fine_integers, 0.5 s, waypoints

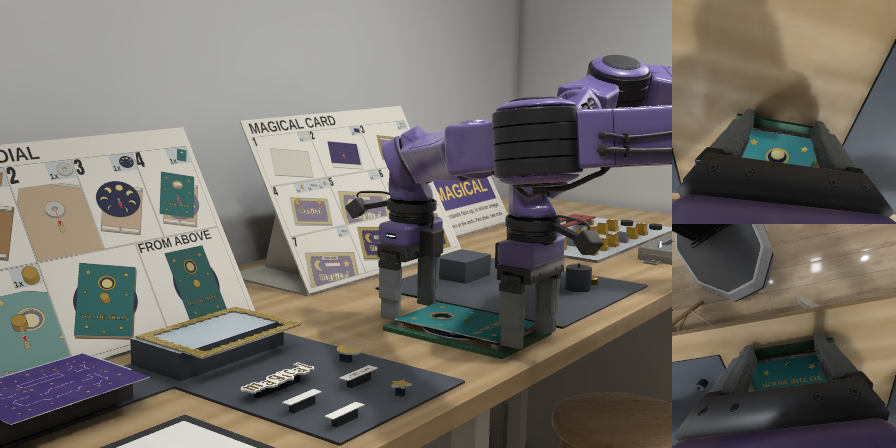R 372 196 19, -1 0 -100, 23 97 0, 81. L 558 153 20, 1 -1 -100, -23 -97 0, 80. Camera 62 1436 411, 42 -88 -20, -90 -43 0
37175,19628,1937,-3631,-31098,-14,8075,55841,15282,2039,31162,-3639,174,8018

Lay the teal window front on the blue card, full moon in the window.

36994,19672,1533,-3630,-31181,-36,8041,56101,15161,1540,31150,-3613,79,7990
